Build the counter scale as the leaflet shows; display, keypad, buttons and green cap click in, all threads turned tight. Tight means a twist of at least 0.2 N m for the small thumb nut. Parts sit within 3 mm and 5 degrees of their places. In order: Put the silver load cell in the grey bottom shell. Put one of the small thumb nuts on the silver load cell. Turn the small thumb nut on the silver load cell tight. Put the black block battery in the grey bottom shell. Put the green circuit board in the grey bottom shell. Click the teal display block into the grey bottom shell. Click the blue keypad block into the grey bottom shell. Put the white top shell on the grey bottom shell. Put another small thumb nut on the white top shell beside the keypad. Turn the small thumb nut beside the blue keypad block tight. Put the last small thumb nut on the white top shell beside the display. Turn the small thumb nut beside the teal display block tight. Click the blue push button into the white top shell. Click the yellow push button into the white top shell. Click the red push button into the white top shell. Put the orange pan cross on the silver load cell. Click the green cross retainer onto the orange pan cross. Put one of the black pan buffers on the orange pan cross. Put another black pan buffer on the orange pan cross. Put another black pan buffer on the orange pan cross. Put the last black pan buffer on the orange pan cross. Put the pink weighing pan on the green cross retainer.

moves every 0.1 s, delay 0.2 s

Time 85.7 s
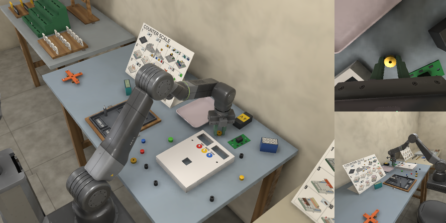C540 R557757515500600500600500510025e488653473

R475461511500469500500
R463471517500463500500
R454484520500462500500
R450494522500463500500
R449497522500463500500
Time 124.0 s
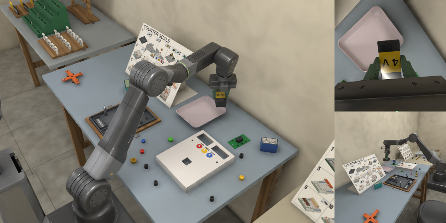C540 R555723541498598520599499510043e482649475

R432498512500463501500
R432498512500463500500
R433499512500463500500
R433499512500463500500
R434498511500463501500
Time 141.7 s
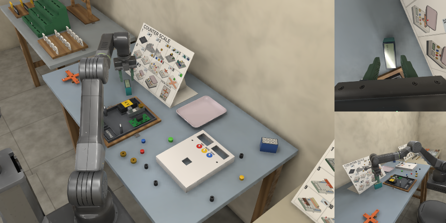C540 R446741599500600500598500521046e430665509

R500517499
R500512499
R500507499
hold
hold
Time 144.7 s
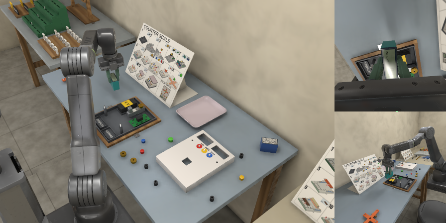C540 R432721569500600501591500542029e424637480

R477507446500492500500
R480521453499493500500
R484535463499494501500
R491541478500495501500
R496537490500497500500
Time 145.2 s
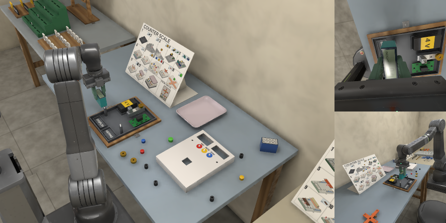C540 R420726541501600500584499554029e422626458

R499527497
R501517499
R501507499
hold
hold
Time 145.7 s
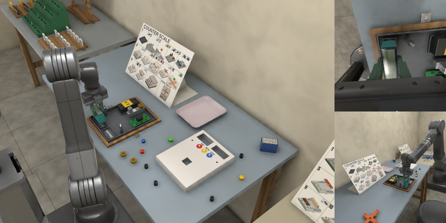C540 R418743535500600500582500558029e419628461

hold
R501503499
R501507499
R501507499
R501505500
R501505500
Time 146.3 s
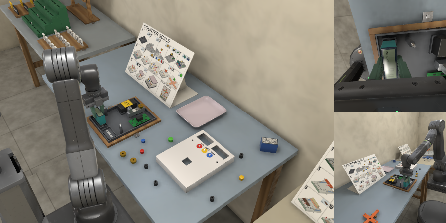C540 R418745535500600500582500558029e419628463

R500505499
R500504499
R500503499
hold
hold
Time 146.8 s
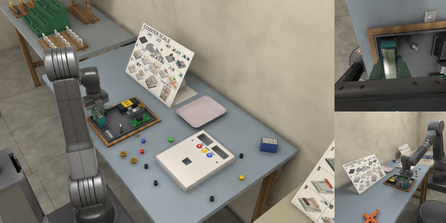C540 R418748535500600500582500558029e419629465

hold
R501501499
R501503499
R500506499
R500509499
R500512499
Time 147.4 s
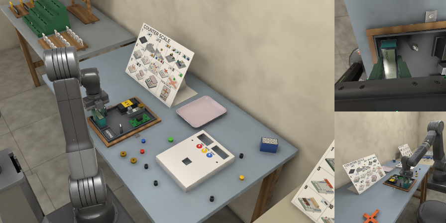C540 R418749535500600500582500558029e418629465

R500514499
R500514499
hold
R500509499
R500505499
R500504499
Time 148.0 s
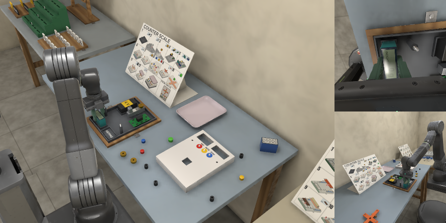C540 R418749535500600500582500558029e418630466

hold
hold
R500501499
R500498499
hold
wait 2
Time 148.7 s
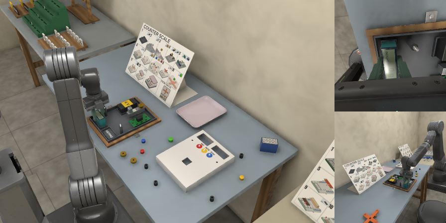C540 R418749535500600500582500558029e418630465

R500499499500500500510
hold
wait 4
R501498499
R501488499
R504476499500501501500
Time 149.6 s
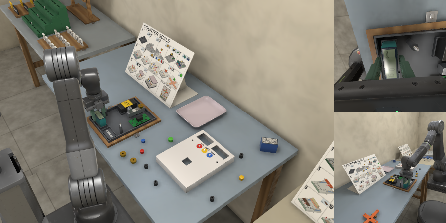C540 R418749535500600500582500558039e418629465

R519468495501509501500
R538467491502519501500
R554478487502524501500
R562491485502525501515
R565499485502525500500
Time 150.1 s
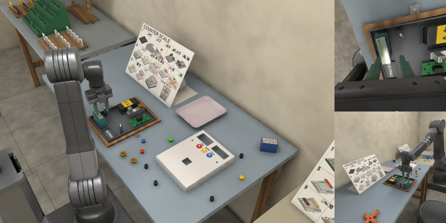C540 R426737533499600501589500546039e423625456

R566500484502525500500
R566500484502525500500
R566500484502526499500
R566500485502526499500
R566500485502525499500
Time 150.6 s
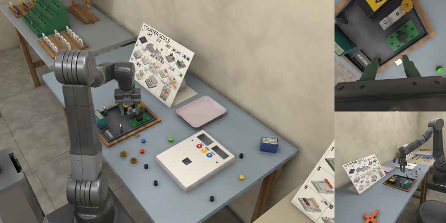C540 R460735526499600506600501502054e434623451

R567500484501525498500
R567500484501525498500
R566500485502526498500
R566500485502526498500
R567500484502525498500
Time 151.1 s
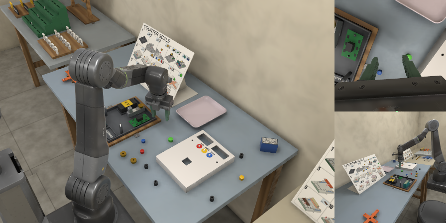C540 R495735518503600508590500456054e445625452

R567501484501525498500
R566500484501525497500
R566500484501525497500
R566500484501526497500
R566500484501526497500
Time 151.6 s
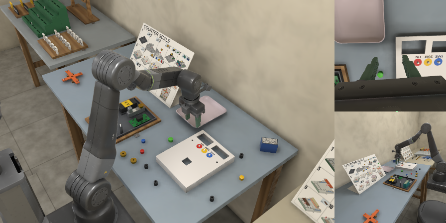C540 R530735510510599508560500420054e461630456

R566499483501525497500
R566499483501525497500
R565500483500525497500
R565500483500525497500
R565500484500523497500
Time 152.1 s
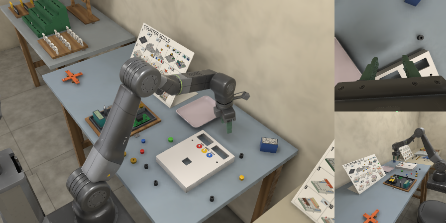C540 R566735502517599503517500402054e480640460

R563500484500519498500
R554501486500511498500
R543502488500504499500
R529503493
R517504496
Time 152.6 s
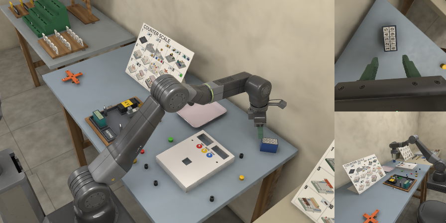C540 R599735493520598496481500402054e502660463

R506502499
hold
R499499500
hold
R499501500
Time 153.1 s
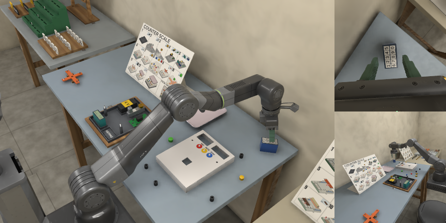C540 R608737491520598496481500402054e509668464

R499507500
R499514500
R499518500
R499518500
R499517500
R499516500
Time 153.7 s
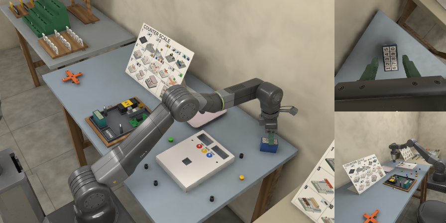C540 R608742491520598496481500402054e510669464

R499511500
R499506500
R499502500
hold
R499499499500500500460
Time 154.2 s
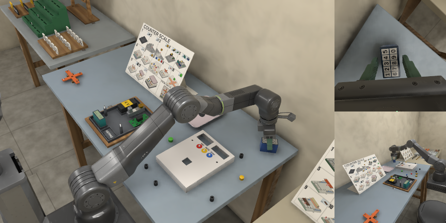C540 R608749491520598496481500402054e511671465

R499499499500500500460
R499499500500500500460
R499499500500500499460
R499499500500500499490
R499499500500500500490
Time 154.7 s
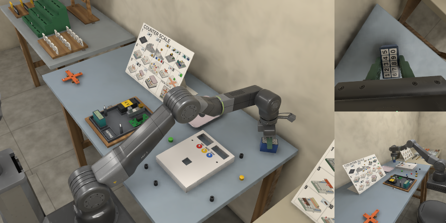C540 R608750491520598496481500402037e511671465

R499499500500500500490
hold
hold
hold
hold
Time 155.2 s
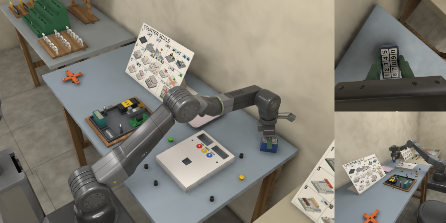C540 R608750492521598496481500402037e511671465

hold
hold
R498499500
hold
R498499500
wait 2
R499486500500501500500
R498470500500502500500
R495451500500504500500
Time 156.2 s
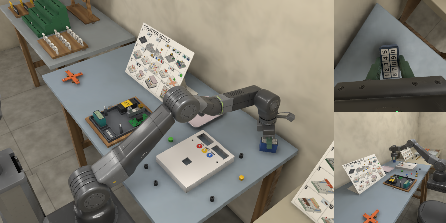C540 R608749492520598496480500402037e510671465

R489442501500506500500
R473446504500507500500
R456459506500508500500
R443476508500508500500
R437490509500507500500
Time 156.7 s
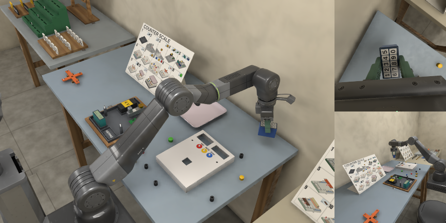C540 R600725493520598494471500404037e504662463

R435498509499507501500
R434499509499507501500
R434499509500507501500
R434499509501507500500
R434499509500508500500
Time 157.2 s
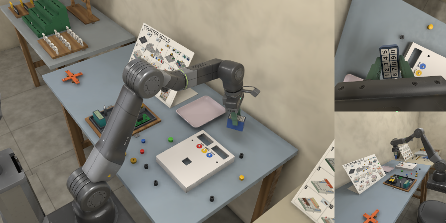C540 R567721497519598491459500409037e480640460

R434499509500508501500
R435499509500507501500
R435499508500507501500
R434499509500507501500
R434499509500507501500
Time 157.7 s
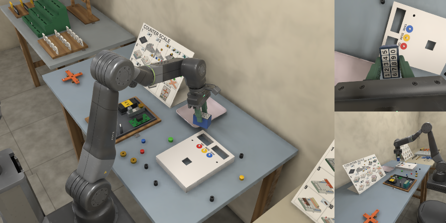C540 R532721502518598489447500416037e458629454

R435499509500508500500
R435500509500508500500
R435500510500507501500
R434499510501507501500
R434499510501507501500
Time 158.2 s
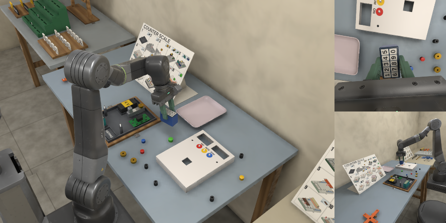C540 R497721507517598486435500424037e442623447

R434499509500507501500
R435499510500508501500
R435499510500508501500
R435501510500507501500
R436505510500507501500
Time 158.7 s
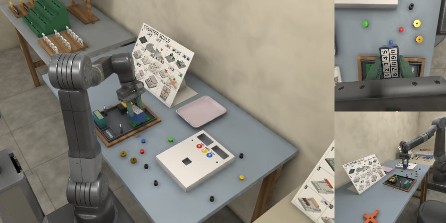C540 R462721511515598484426501433037e432621442

R442519509500507501500
R452534508500505501500
R470541506500503501500
R487540503
R497531501
